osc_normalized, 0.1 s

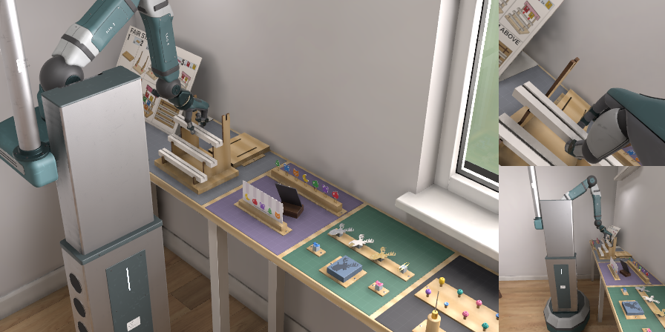R 100 -472 978, 4 -3 -100, 0 -100 3, 12, tips 16 27 125, 15 63 126, 7 45 63. Base. Camera -1668 870 2245, 63 -56 -54, -67 -75 -1

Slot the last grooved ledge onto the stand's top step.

[-0.005, -0.014, -0.004, 0.000, 0.000, 0.000, 1.00, 0.000, 0.000, 0.000, 0.000, 0.000, 0.000, 0.000, 0.000, 0.000, 0.000, 0.000, 0.000]
